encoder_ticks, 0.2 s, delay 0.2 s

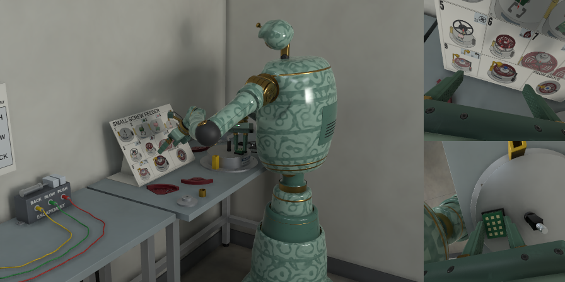R joints 38 14 -63 124 101 -138 -132, 267 13 84, -12 24 -96, 99 0 -13, 35. L joints 20 70 -33 135 50 -81 -93, 451 327 143, 67 5 -74, 8 -100 1, 110. Torso joints 338. Base. Camera -789 1924 784, 51 -81 -29, -84 -54 0
2475,2202,1333,3455,3202,480,544,35,2277,2847,1674,3579,2614,1124,990,110,338,0,0,2048

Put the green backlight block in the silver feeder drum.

2475,2203,1332,3457,3202,481,544,45,2277,2848,1675,3580,2615,1123,990,110,338,0,0,2048
